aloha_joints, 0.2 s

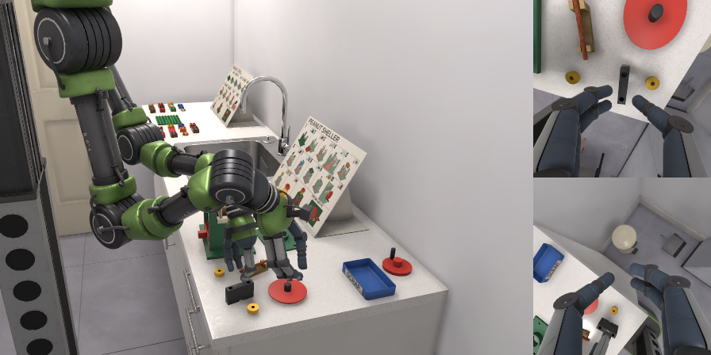R joints 52 4 123 46 -99 99, 432 -521 211, 32 -27 -91, -75 -65 -7, 21, tips 0 -19 146, 12 18 146, -12 19 146. L joints -60 30 69 12 -65 160, 374 -325 88, -1 7 -100, 19 -98 -7, 27, tips 0 23 146, 12 -22 147, -12 -21 147. Torso joints 774. Base. Camera 124 -1182 709, 31 86 -39, 94 -33 3
[-1.050, 0.530, 1.196, 0.207, -1.133, 2.784, 0.21, 0.000, 0.023, 0.146, 0.012, -0.022, 0.147, -0.012, -0.021, 0.147, 0.901, 0.075, 2.143, 0.794, -1.733, 1.719, 0.16, 0.000, -0.019, 0.146, 0.012, 0.018, 0.146, -0.012, 0.019, 0.146, 0.774, 0.000, 0.000, 0.000]

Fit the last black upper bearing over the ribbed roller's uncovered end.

[-1.046, 0.528, 1.197, 0.210, -1.133, 2.779, 0.21, 0.000, 0.023, 0.146, 0.012, -0.022, 0.147, -0.012, -0.021, 0.147, 0.896, 0.074, 2.146, 0.792, -1.732, 1.724, 0.16, 0.000, -0.019, 0.146, 0.012, 0.019, 0.146, -0.012, 0.019, 0.146, 0.774, 0.000, 0.000, 0.000]
